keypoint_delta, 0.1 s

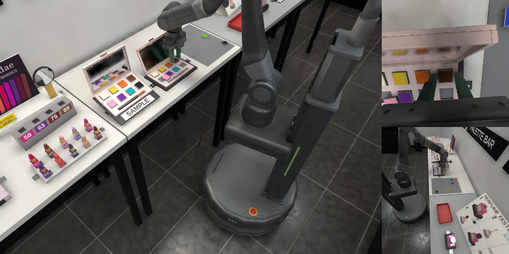R -63 818 1115, 1 100 0, 63 0 78, 35. Camera 1708, 1 77 64, 100 -1 0

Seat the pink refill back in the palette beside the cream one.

R499492500503499494498499508
